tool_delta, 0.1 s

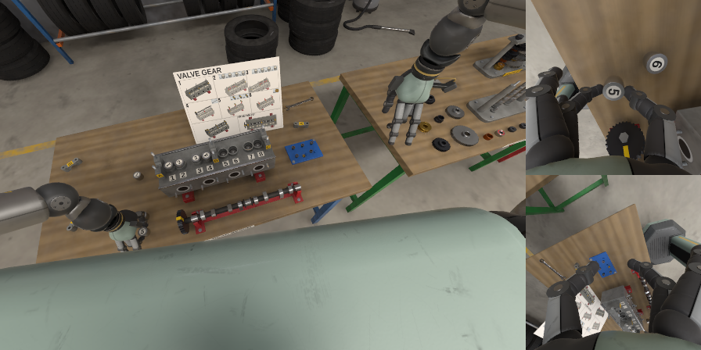R 381 469 429, 0 100 -1, -4 -1 -100, 42, tips 0 -31 145, 23 102 129, 0 29 147, -23 102 129. L -422 725 136, 0 100 0, 1 0 100, 27, tips 0 24 145, 23 -78 144, 0 -21 146, -23 -80 145. Base. Camera 784, 0 90 44, 100 0 0

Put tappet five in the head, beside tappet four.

R500500500500500500501t500499500i500500500m500500500r500500500 L474528469500500496485t500490497i500500500m500515495r500500500 B500500500
